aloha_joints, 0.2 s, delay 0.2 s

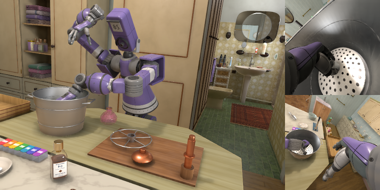R joints 158 42 -75 113 -76 115 -95, 345 -136 444, 0 0 -100, 97 -25 0, 96, tips 15 -12 123, 21 106 124, 4 106 125, -13 107 122. L joints 100 26 -88 98 46 -69 62, 559 2 60, 4 2 -100, -96 28 -3, 32, tips 15 -21 124, 21 -67 125, 4 -70 125, -12 -63 121. Torso joints 476. Base. Camera 1160 1014 505, -76 -60 -25, -63 77 9
[1.750, 0.460, -1.543, 1.708, 0.806, -1.205, 1.074, 0.34, 0.015, -0.021, 0.124, 0.021, -0.067, 0.125, 0.004, -0.070, 0.125, -0.012, -0.063, 0.121, 2.754, 0.730, -1.315, 1.968, -1.320, 2.011, -1.651, 1.00, 0.015, -0.012, 0.123, 0.021, 0.106, 0.124, 0.004, 0.106, 0.125, -0.013, 0.107, 0.122, 0.476, 0.000, 0.000, 0.000]

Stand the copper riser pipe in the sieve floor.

[1.811, 0.465, -1.485, 1.716, 0.905, -1.264, 1.029, 0.50, 0.014, -0.016, 0.124, 0.021, -0.077, 0.125, 0.005, -0.078, 0.125, -0.012, -0.078, 0.121, 2.754, 0.730, -1.315, 1.967, -1.320, 2.011, -1.652, 1.00, 0.015, -0.012, 0.123, 0.021, 0.106, 0.124, 0.004, 0.106, 0.125, -0.013, 0.107, 0.122, 0.476, 0.000, 0.000, 0.000]
